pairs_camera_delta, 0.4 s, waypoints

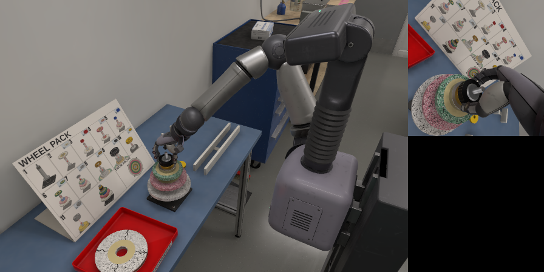R -124 77 976, 1 82 58, -90 -24 35, 43, tips 9 11 104, 22 66 105, 6 67 106, -9 36 47. Base. Camera 806, 0 -81 -59

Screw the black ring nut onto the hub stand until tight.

position x=+0 y=-1 z=-1 rotation rx=+0.4 ry=+14.7 rz=+10.7 grip=-15 thumb thumb_x=+11 thumb_y=+40 thumb_z=-14 index index_x=-4 index_y=-23 index_z=-6 middle middle_x=-2 middle_y=-23 middle_z=-8 ring ring_x=+0 ring_y=+0 ring_z=+0 | base forward=+0 left=+0 turn_left=+0.0
